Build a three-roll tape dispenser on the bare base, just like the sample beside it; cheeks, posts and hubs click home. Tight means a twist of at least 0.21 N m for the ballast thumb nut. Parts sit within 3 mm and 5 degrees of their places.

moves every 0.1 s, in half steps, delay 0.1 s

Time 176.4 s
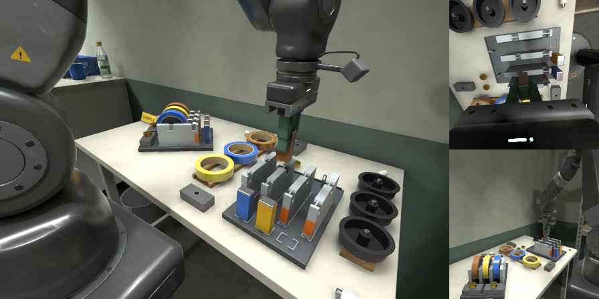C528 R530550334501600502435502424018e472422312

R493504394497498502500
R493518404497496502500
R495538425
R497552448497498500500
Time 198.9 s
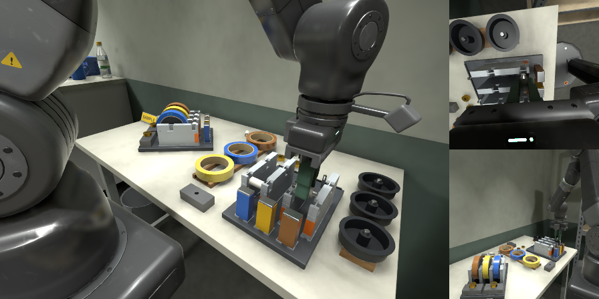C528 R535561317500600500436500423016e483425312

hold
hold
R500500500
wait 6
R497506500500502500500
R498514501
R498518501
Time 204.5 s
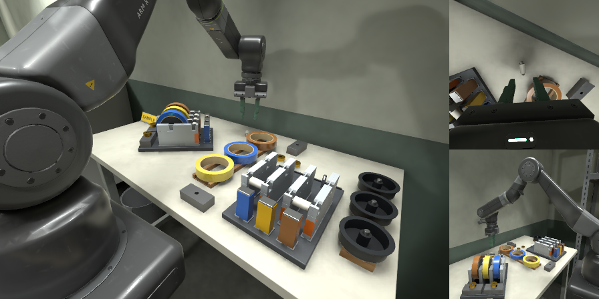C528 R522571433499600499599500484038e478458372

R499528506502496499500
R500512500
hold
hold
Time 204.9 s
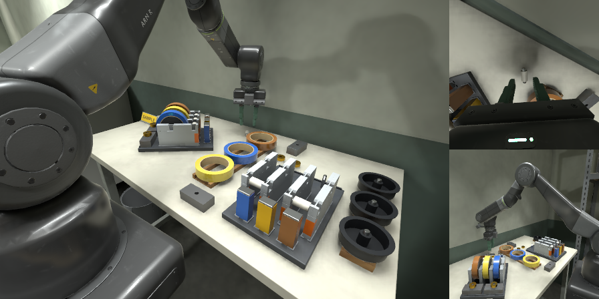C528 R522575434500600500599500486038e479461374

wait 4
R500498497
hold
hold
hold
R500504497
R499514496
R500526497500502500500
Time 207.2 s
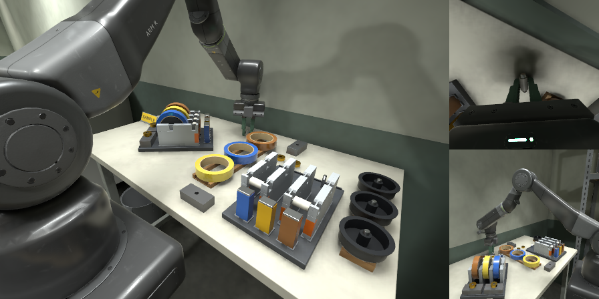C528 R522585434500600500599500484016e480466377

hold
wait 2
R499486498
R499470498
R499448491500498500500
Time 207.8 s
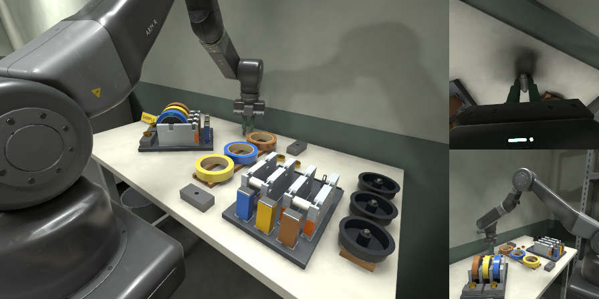C528 R522583434500600500599500484016e480465376

R500432480500494500500
R504424460500490500500
R503428439500484500500
R502446417500478500500
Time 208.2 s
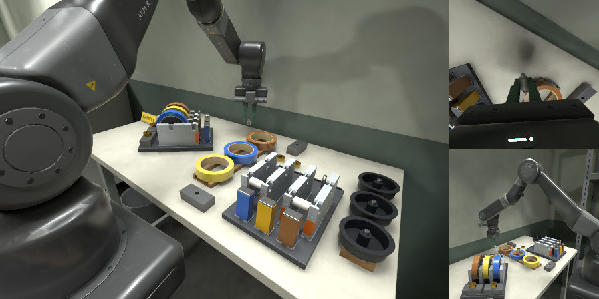C528 R523568426500600500600500491016e478453367

R503466402500474500500
R503480394500472500500
R503486392498470501500
R502488390498470501500
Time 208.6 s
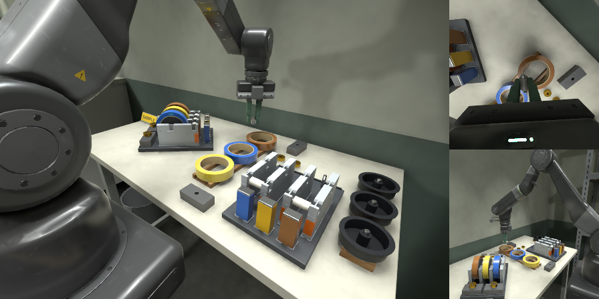C528 R523563404500600500599500512016e477441354

R504490389500470500500
R504490389499470498500
R505490390499470498500
R503488392500472500500
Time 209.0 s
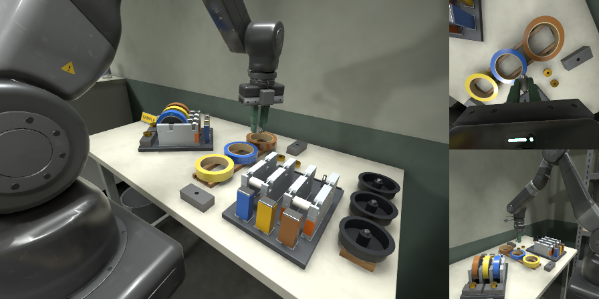C528 R524561381500600500594500534016e477433341

R502488390500472500500
R502490390497470500500
R502490390497470500500
R503490392500470500500
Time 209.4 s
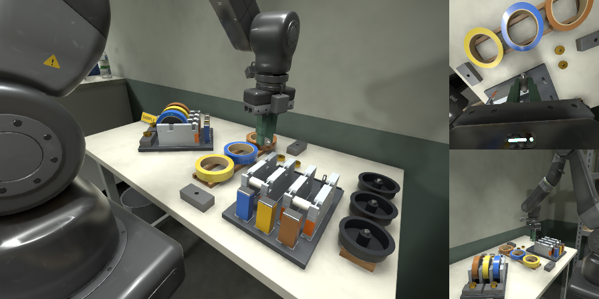C528 R525559357500600500584500553016e476427328

R502490390500470500500
R503490392499470498500
R502492397499472498500
R501502413497476500500
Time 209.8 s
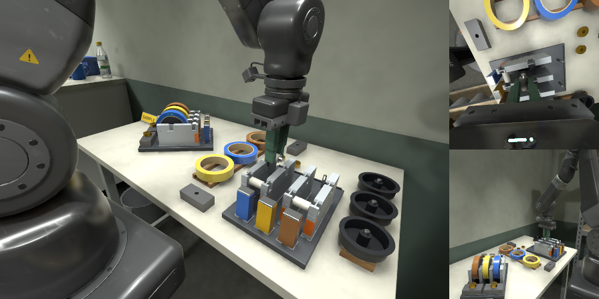C528 R526557334500600501571499571016e474423316

R502512434497482500500
R502518462499490498500
R499518481500494500500
R498510494
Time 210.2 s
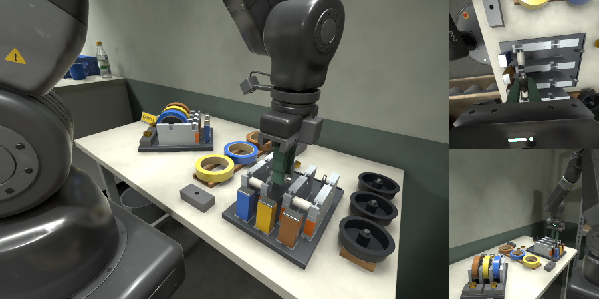C528 R526560325500600500564500577016e477424314

R499504498
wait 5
R498500501
hold
hold
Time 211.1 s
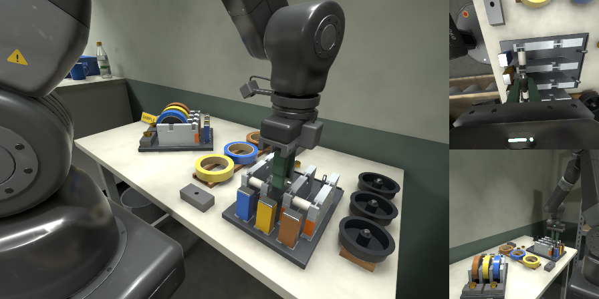C528 R526561325500600500564500577016e478424314

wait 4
R497506500
R496514501
R497516500
R497514500
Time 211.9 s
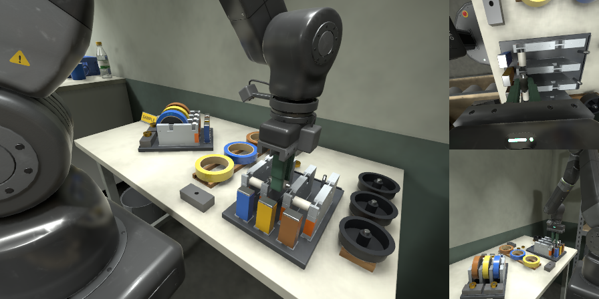C528 R526563325500600500564500577016e480425315

R500518500
R498522501
R497520500
R499514498
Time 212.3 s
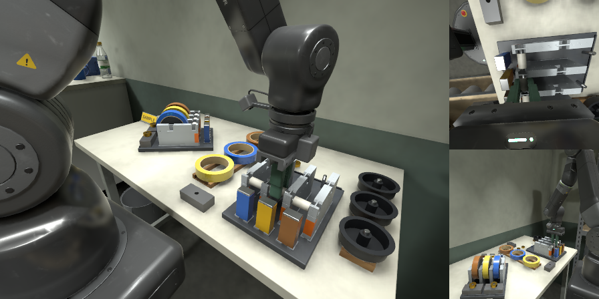C528 R526568325500600500564500577016e484427318

R500508500
hold
hold
R498502501500500500510
hold
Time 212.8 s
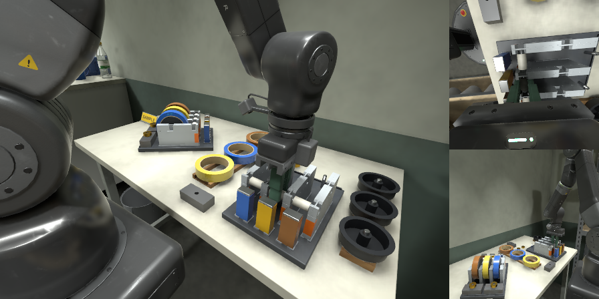C528 R526569325500600500564500577016e484427318

hold
hold
hold
hold
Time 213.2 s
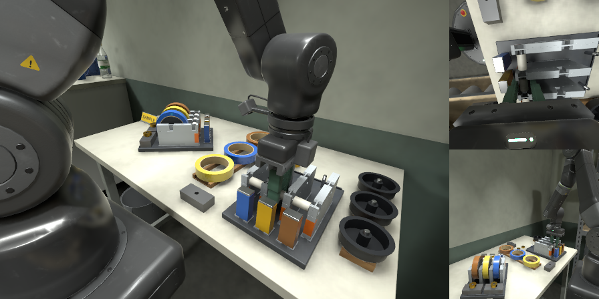C528 R526569325500600500564500577026e485428319

R500488500
R497474500
R491452501
R482438506
R462442513
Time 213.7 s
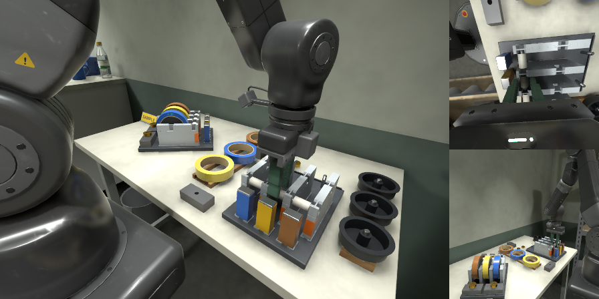C528 R525562325500600500564500577026e476423314

R441456521
R422484529
R410510533500498500532
R409526534
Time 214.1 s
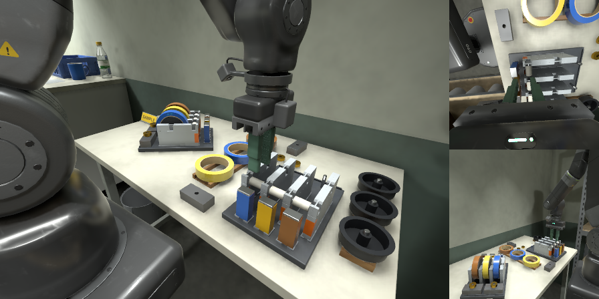C528 R512555330500600500564500577026e463420311

R409532534
R415542532
R422548529501498502500
R439552522
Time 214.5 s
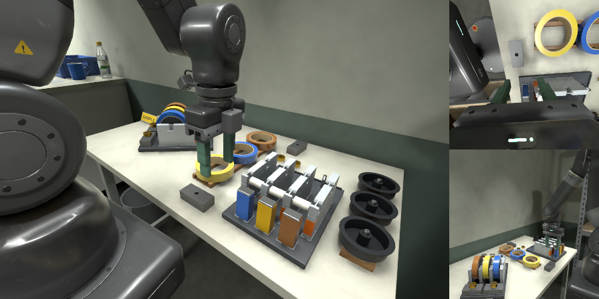C528 R493563337501600499563500578058e460421318

R459550515
R479540508
R490528503
R496514498
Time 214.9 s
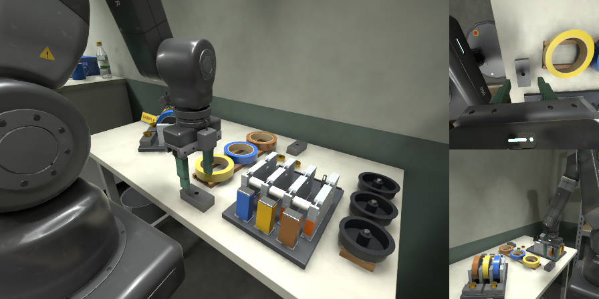C528 R485572340500600500562500578058e462425331

R499504498
hold
hold
hold
R499524498
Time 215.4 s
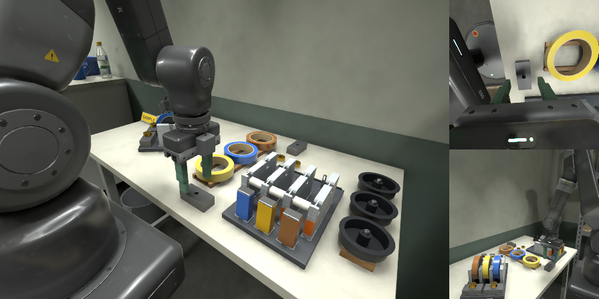C528 R485573340500600500562500578058e463425332

R499546498
R498550501
R498540501
R499522498
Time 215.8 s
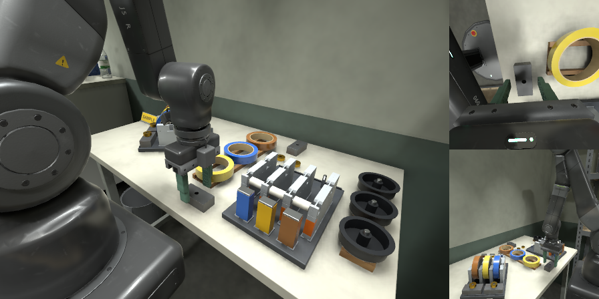C528 R485582340500600500562500578058e469433345

hold
R499500498
R500500500500500500460
R500500500500500500460
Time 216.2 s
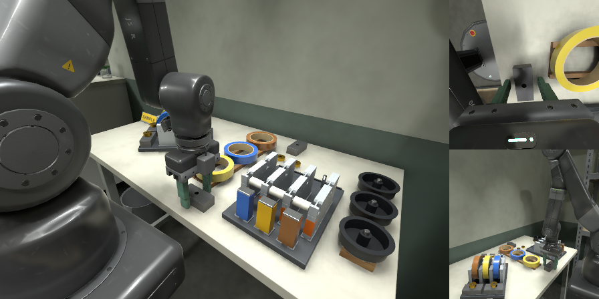C528 R485584340500600500562500578058e470434347

R499498498500500500460
R499498498500500500460
R500498500502500499464
hold
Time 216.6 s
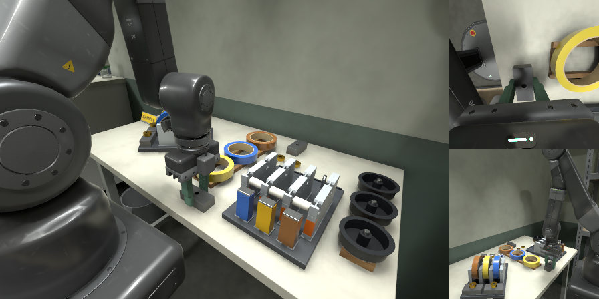C528 R485584340500600500562500578036e470434347

hold
R499498498500500500500
hold
hold
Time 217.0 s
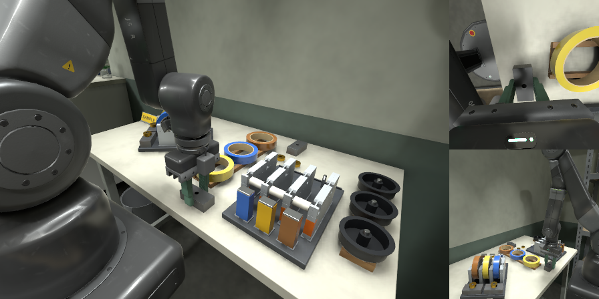C528 R485584340500600500562500578036e470434347

hold
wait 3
R502498499
hold
hold
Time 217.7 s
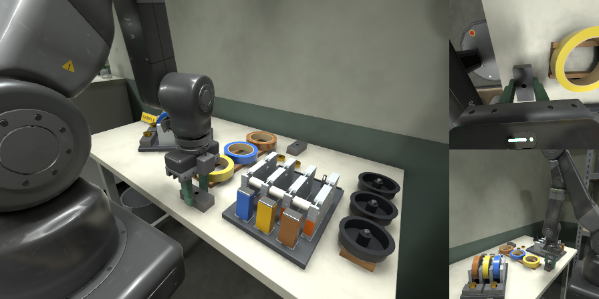C528 R485584340500600500562500578036e470434347

hold
R500486500
R499472498
R499450498
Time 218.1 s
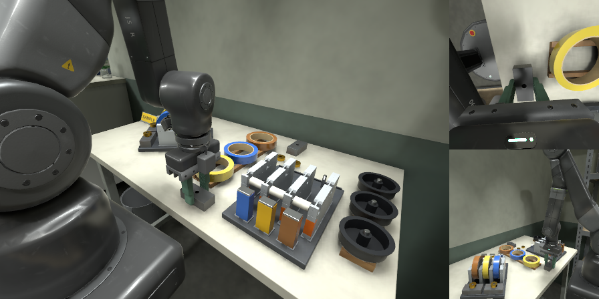C528 R485581340500600500562500578036e469432343

R502426499
R512410499
R526408501
R548422505
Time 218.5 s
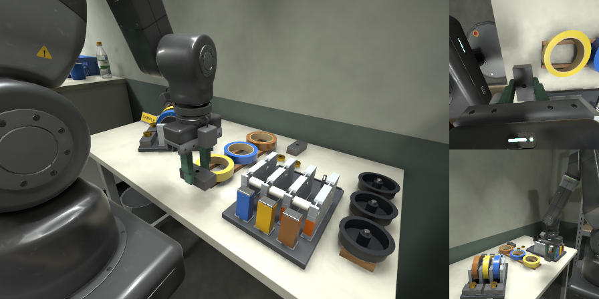C528 R488564340500600500562500578036e458421319

R569438510
R587460511
R600476512
R605488513
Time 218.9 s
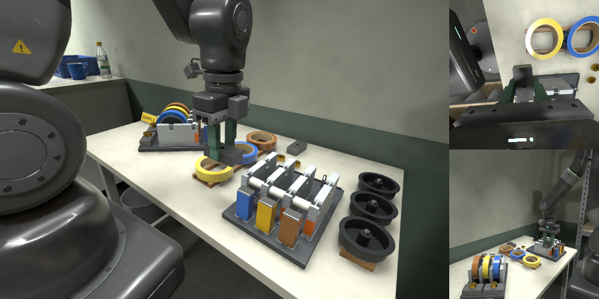C528 R505555342500600500562500578036e461420314

R605492513499502498500
R605494513
R605494513
R605492513500500500500
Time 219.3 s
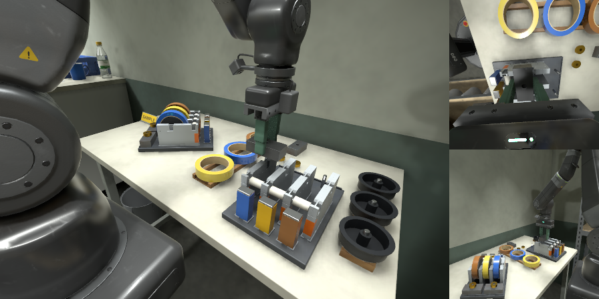C528 R528554345500600500563500578036e474424319

R603494512
R600500512
R594508511
R577524508
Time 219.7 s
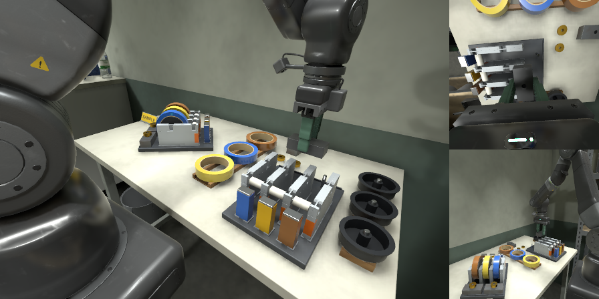C528 R549554347499600500563501578036e488431324

R559540507502502499500
R538548505
R521548502
R507538500
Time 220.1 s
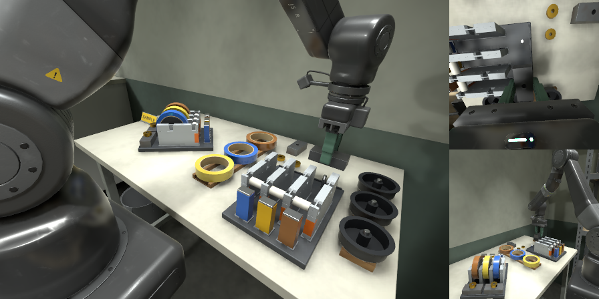C528 R559565349499600500564500577036e499438329

R500524500
R497508500
hold
hold
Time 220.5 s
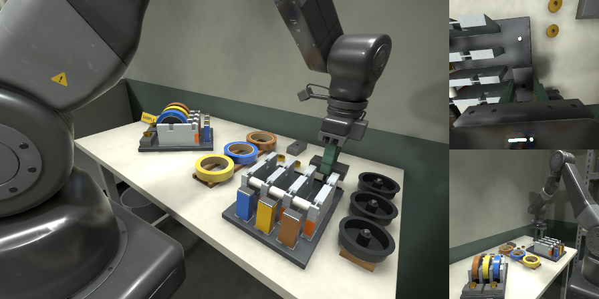C528 R560568349499600500564500577036e501440330

hold
hold
hold
R497496500
R496496501
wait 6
R496502498
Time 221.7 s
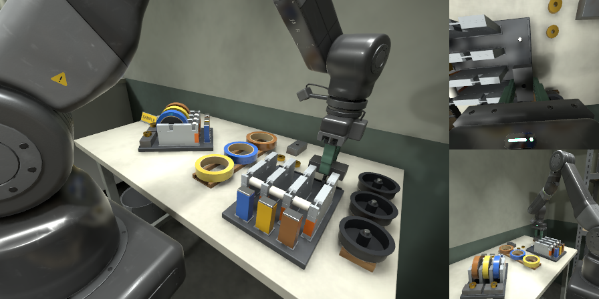C528 R559568349499600500564500577036e501440330

R496510498
R499512498
R499512498
R497518500
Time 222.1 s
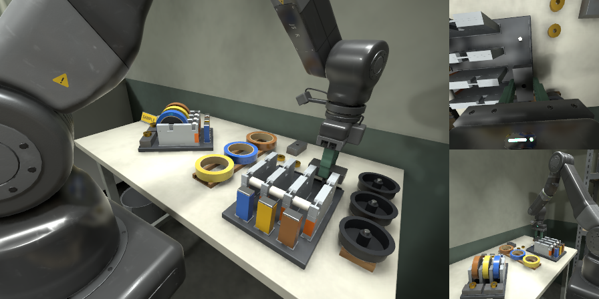C528 R560572349499600500564500577036e503442331

R496526498
R497526500
R497524500
R497518500
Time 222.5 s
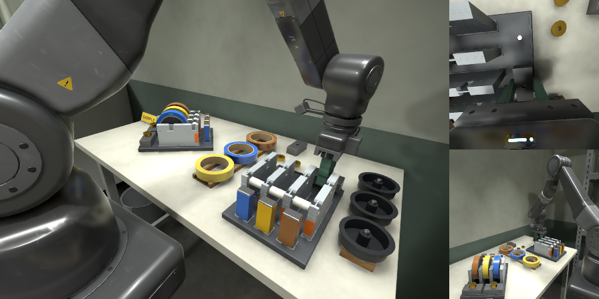C528 R559578348499600500564500577036e506445333

R497512500
R497504500
hold
R497498500
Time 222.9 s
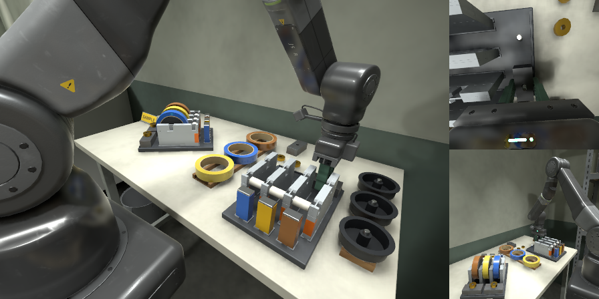C528 R559580348500600500564500577036e507446334

R499498498501500502500
hold
hold
R497500500500500500511
hold
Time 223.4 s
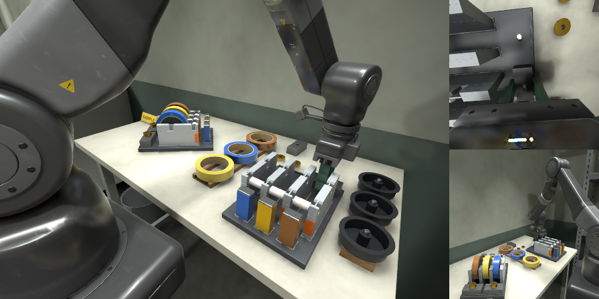C528 R559580348499600500564500577036e507446334

hold
hold
hold
hold
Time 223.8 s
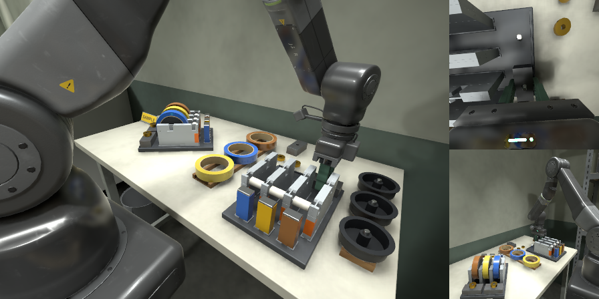C528 R559580348499600500564500577046e507446334

hold
hold
R497486500
R498472501500502500500
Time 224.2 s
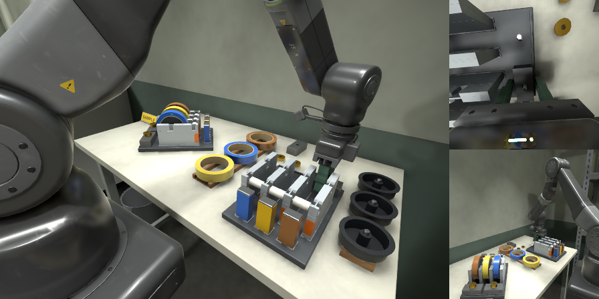C528 R559580348499600500564500577047e507446334

R498452511500510500500
R499440523500520500500
R499436540500534500500
R501446556499548498511
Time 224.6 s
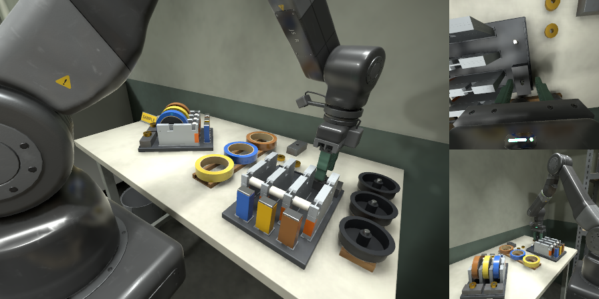C528 R559570352499600501572500570047e501441332

R499464570499560498500
R501480576500566500500
R500490579500568500500
R500494579500570500500
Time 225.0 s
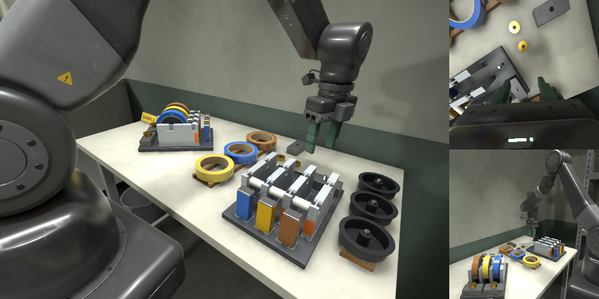C528 R560563367500600500595500532058e498442339

R500494579502570499500
R500494579502570499500
R500494579500568500500
R500498579500568500500
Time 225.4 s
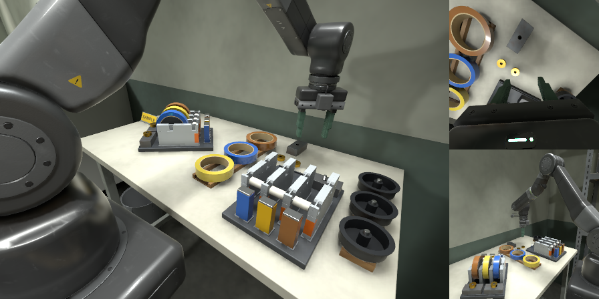C528 R560562384500600500598500481058e498447347

R501510573500564500500
R501524566500558500500
R500538552500546500500
R499546533502532499500
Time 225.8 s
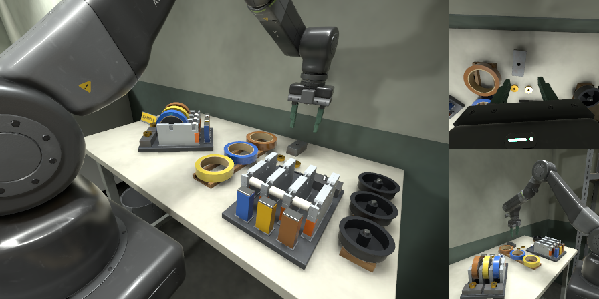C528 R561565400500600499580500440058e499455356

R497540517502516499500
R499526506
R500512500
hold
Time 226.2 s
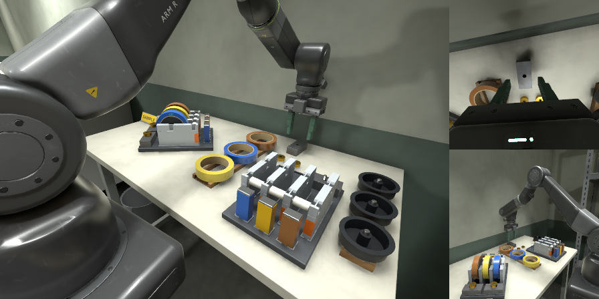C528 R561573403500600499573500432058e501460359

hold
hold
R497498500500502500500
hold
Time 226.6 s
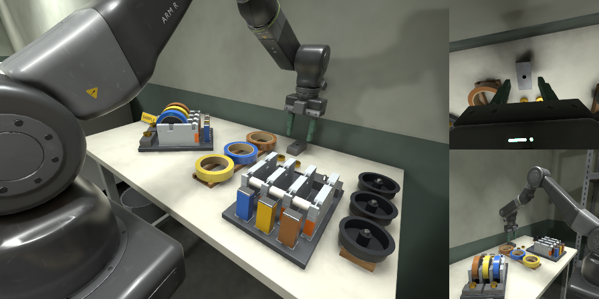C528 R561573403500600500573500431058e501459359

hold
R499498498
hold
hold
R499498498
R500498497
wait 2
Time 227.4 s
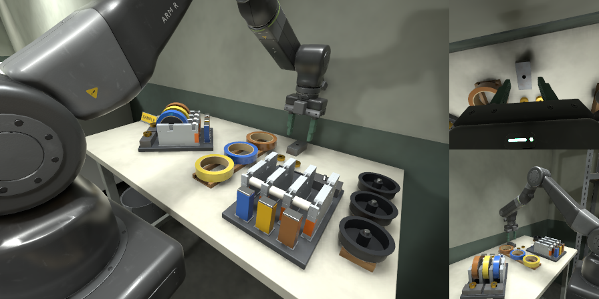C528 R561573403500600500572500431058e501459359

hold
R497506500
R499514498
R499526498
R499532498
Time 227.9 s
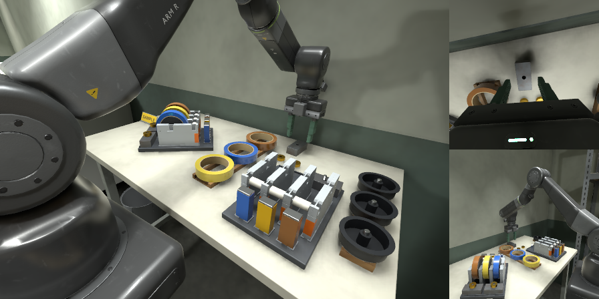C528 R561575403500600500572500431058e502461360

R499534498500498500500
R499530498
R499522498
R499512498
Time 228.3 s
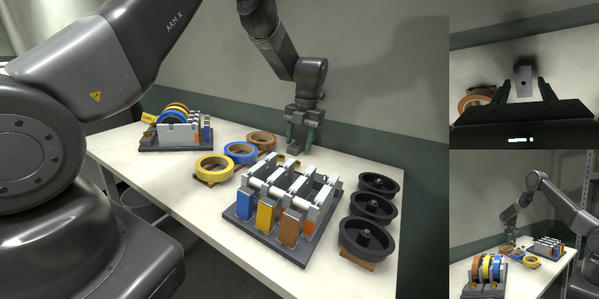C528 R561583403500600499573500432058e503465362

R499504498
hold
hold
R498498501502500499460
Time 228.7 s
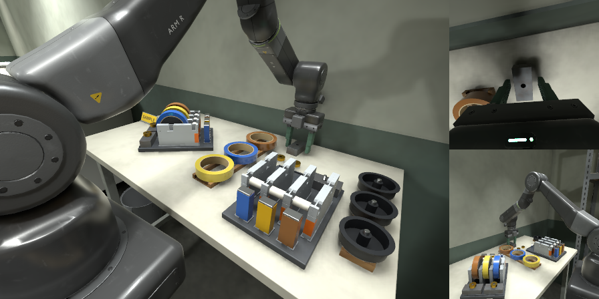C528 R561584403500600499573500432058e504465362

R498498501502500499460
R499498498500500500460
hold
hold
hold
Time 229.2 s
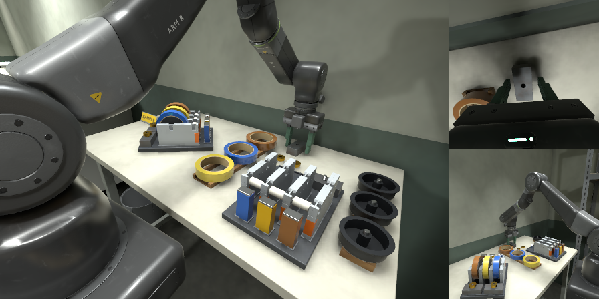C528 R561584403500600500573500432058e504465362

hold
R499498498500500500463
hold
hold
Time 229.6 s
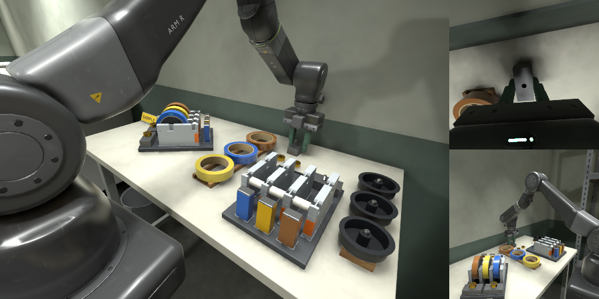C528 R561584403500600500573500432036e504465362

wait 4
R498486501
R497472500
R496448495500504500500
R495430489500510500500
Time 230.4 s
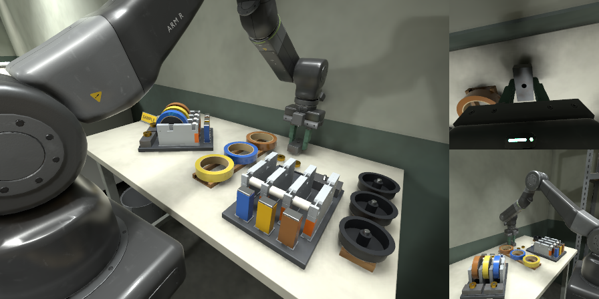C528 R561579402500600500572500431036e502462360

R489420478502522499500
R483426466500536500500
R478442452500550500500
R473462443500558500500
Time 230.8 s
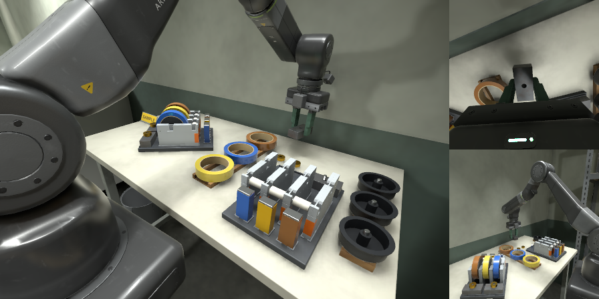C528 R558565396500600500553500415036e497451352

R470476438500564500500
R472486437500566500500
R472490437498566501500
R470490438498566501500
